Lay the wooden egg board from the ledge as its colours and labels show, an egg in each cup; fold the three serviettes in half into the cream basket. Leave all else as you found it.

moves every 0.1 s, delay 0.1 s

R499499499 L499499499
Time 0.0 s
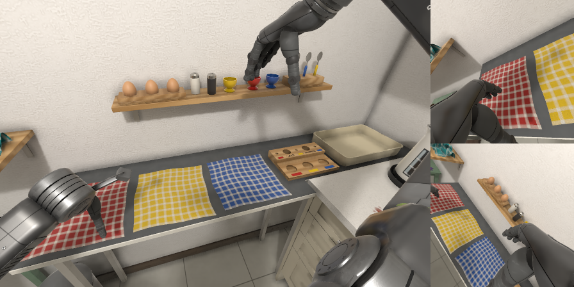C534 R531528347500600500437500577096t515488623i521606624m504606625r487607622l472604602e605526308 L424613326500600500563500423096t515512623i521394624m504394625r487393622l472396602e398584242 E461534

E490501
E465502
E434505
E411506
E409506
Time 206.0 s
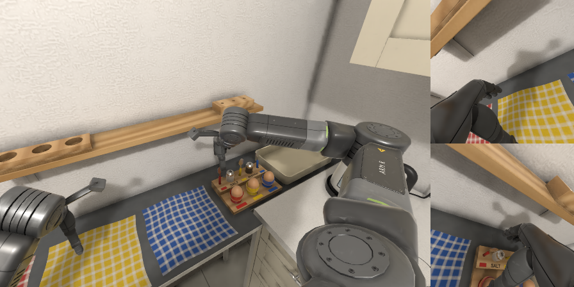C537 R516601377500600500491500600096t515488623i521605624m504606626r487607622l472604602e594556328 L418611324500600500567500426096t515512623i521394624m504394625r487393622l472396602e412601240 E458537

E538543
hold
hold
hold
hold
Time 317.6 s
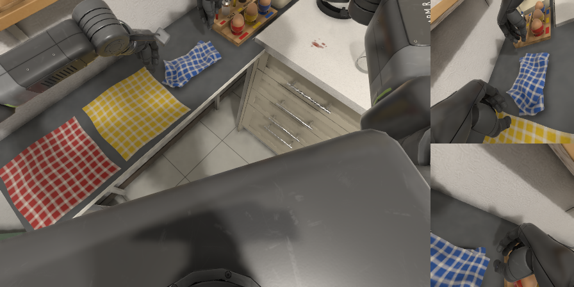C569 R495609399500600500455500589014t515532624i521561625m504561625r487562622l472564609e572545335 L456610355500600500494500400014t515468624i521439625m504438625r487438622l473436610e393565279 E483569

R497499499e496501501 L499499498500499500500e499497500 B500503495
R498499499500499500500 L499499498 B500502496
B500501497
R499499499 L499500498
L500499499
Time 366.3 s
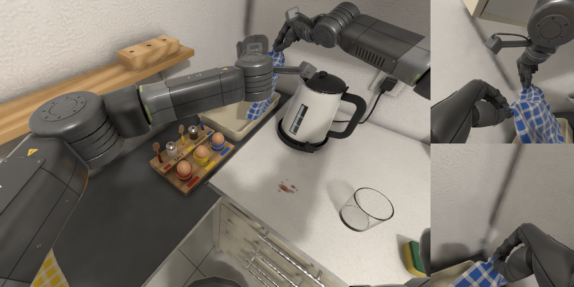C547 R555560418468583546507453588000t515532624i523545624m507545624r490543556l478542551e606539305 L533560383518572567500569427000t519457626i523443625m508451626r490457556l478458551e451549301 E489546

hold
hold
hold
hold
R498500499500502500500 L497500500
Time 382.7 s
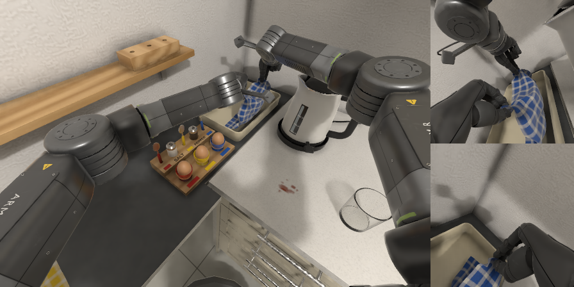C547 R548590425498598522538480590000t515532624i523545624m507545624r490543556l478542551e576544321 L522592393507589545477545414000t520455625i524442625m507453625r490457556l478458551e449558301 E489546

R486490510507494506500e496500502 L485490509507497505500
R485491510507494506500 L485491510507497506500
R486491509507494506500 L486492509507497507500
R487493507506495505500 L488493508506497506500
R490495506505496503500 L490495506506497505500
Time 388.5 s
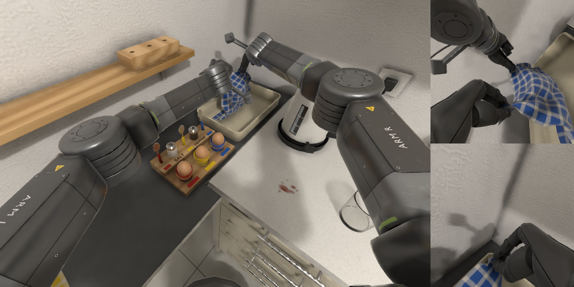C547 R532590438480590539536469588000t515532624i523545624m507545624r490543556l478542551e563550323 L506591406478582553459541419000t520455625i524442625m507455624r490457556l478458551e454559300 E489546

R508510490495503494500 L508509491493504491500
R508509490495503493500 L508509491494504491500
R508507490495503493500 L507508491494503492500
R506506492496502494500 L505507492495503493500e497500500
R505505493497502495500 L504505493497503495500e497498500
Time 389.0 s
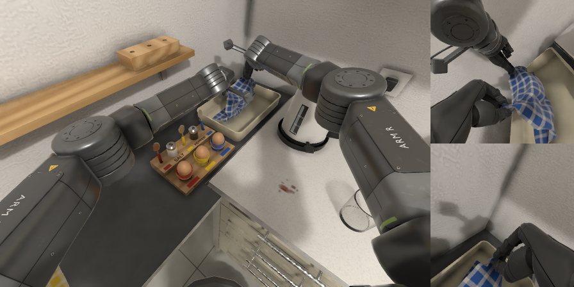C547 R537595434492594532537473589000t515532624i523545624m507545624r490543556l478542551e564549323 L511596402493589544460538417000t520455625i524442625m507455624r490457556l478458551e452560301 E489546

R503504494497501497500 L503504494498502496500
R502502495498501498500 L503502495498501497500
R501501496 L501501496
R500499497500500499500
hold
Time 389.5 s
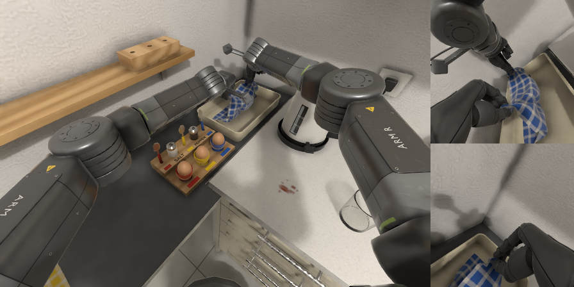C547 R539597432497596529537474589000t515532624i523545624m507545624r490543556l478542551e563550323 L512598401499591541460538416000t520455625i524442625m507455624r490457556l478458551e450560301 E489546

hold
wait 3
R499499499
hold
hold
hold
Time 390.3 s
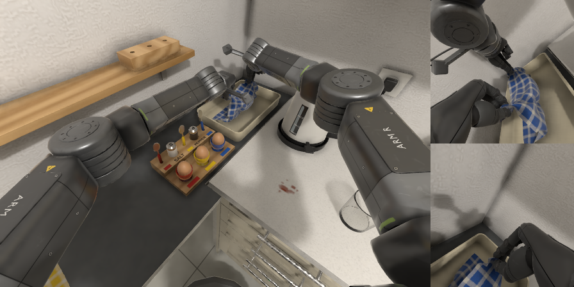C547 R539597432497596529537474589000t515532624i523545624m507545624r490543556l478542551e563550323 L512598401499591541460537416000t520455625i524442625m507455624r490457556l478458551e450560301 E489546

R501499497 L501500497500501499500
R502501496499500499500 L502501496499501498500
R504503495498501499500 L503503495498501497500
R505505493498501498500 L505505494497501497500
R507507492498501498500 L506507493496502497500
R509509491497502497500e503500500 L508507491496503496500
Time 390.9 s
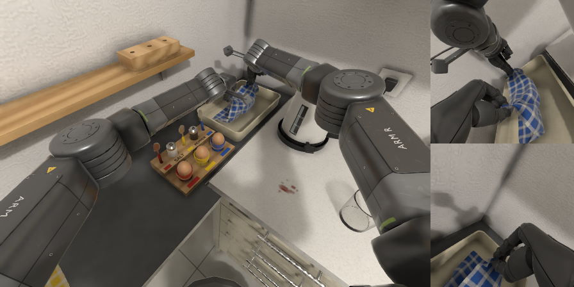C547 R541599431499596527537476589000t515532624i523545624m507545624r490543556l478542551e565550323 L515600399503592538460536416000t520455625i524442625m507455624r490457556l478458551e451562300 E489546

R510509491496502497500 L509507490496503496500
R508508490496502497500 L509508490496502496500
R508508490496503497500 L508508491496502497500
R509509490495503497500 L508508490496502498500
R509508491495504498500 L508507491497502498500
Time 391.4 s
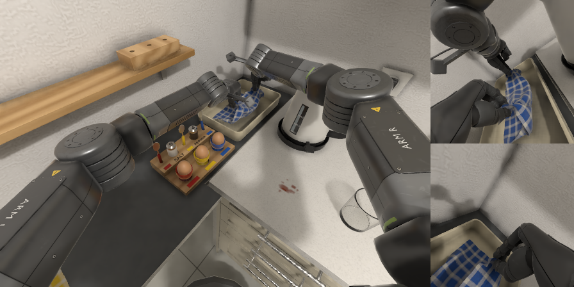C547 R545604427504598521540479589000t515532624i523545624m507545624r490543556l478542551e567550323 L519604395510594532458533415000t520454625i524442625m507455624r490457556l478458551e451564300 E489546

R507506492496504498500 L507506492498502498500
R505505493497503498500 L505505493498502499500
R504504494497502498500 L504503494499502499500
R504502495498502499500 L503502495
R502501496499502499500 L502501495499501500500
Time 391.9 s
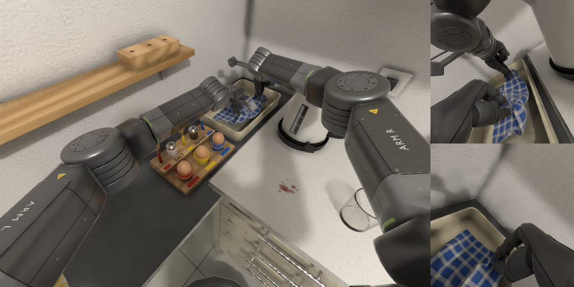C547 R549608423509599513544484588000t515532624i523545624m507545624r490543556l478542551e566551323 L523608392513595528456531416000t520454625i524442625m507455624r490457556l478458551e453566299 E489546

L501500497
R500499498
hold
L499498498
R499498498
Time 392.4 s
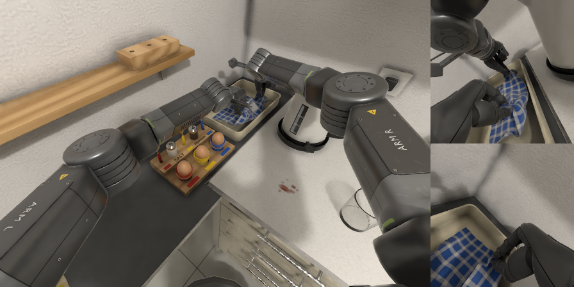C547 R550609423510599512545485588000t515532624i523545624m507545624r490543556l478542551e566552323 L524608391513596527455530416000t520454625i524442625m507455624r490457556l478458551e453566299 E489546

R498498499 L498498499501500500500
R497498500501499501500 L497498500502499501500
R495499502501498502500 L495498502502498503500
R493500504502498503500 L493498504503498504500
R491501506503498504500 L491498506504498505500
R490502508504497504500 L489499507505497506500
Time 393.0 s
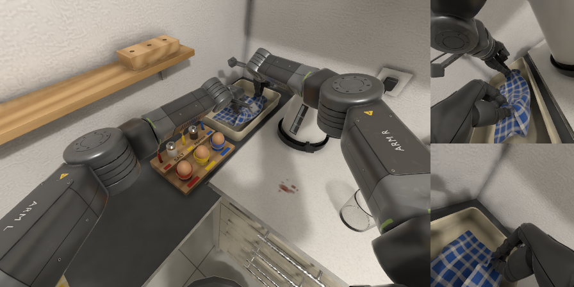C547 R547609426505599515544484589000t515532624i523545624m507545624r490543556l478542551e564553323 L521608394507595531456531416000t520454625i524442625m507455624r490457556l478458551e454565300 E489546

R490502509505497505500 L489499508505497507500
R489502508505498506500 L489499508505497506500
R490501507505498507500 L489498508504498505500
R490502507506498508500 L490498507504498505500
R491502507506499508500 L491498506504499504500
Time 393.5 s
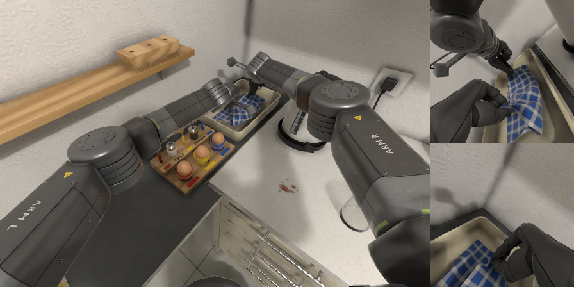C547 R542611431494597523542481589000t515532624i523545624m507545624r490543556l478542551e561556323 L516608399496592538457533416000t520455625i524442625m507455624r490457556l478458551e456564299 E489546

R492502506506499508500 L492498506504499504500
R492502505506499509500 L491498506503499503500
R492502505507500510500 L491498506503500503500
R493502505507501511500 L491498505503500503500m498507496
R493503504507502511500 L492498505503501503500
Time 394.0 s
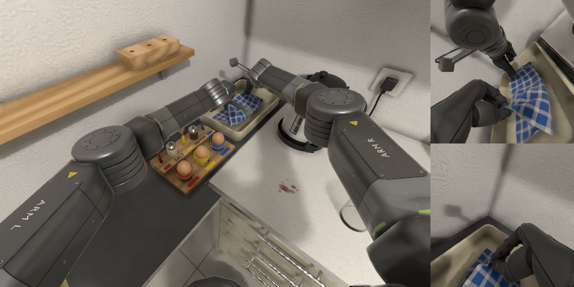C547 R538613435478592534545479587000t515532624i523545624m507545624r490543556l478542551e561560323 L511608403490590543455535418000t520455625i524442625m507455624r490457556l478458551e458564299 E489546

R493503503507502511500 L493499504503501503500
R494502503507502511500 L494499503502501502500
R495502502506502509500 L495499502502502501500
R496501501505502508500 L496498501
R497501499504501506500 L496499500501501501500
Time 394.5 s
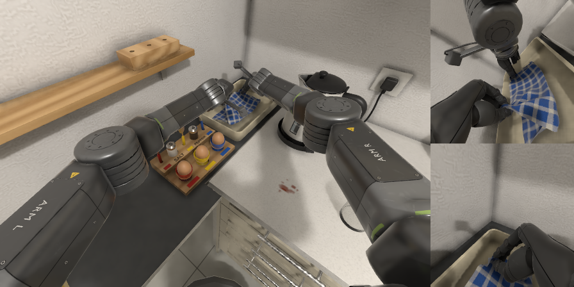C547 R535614438464582544551478583000t516532624i523545624m507545624r490543556l478542551e561564322 L509608406489588547452536420000t520455625i524442625m507455624r490457556l478458551e458564299 E489546

R498500499503501505500 L497498500
L498498499500501500500
L499498498
R499498497
hold
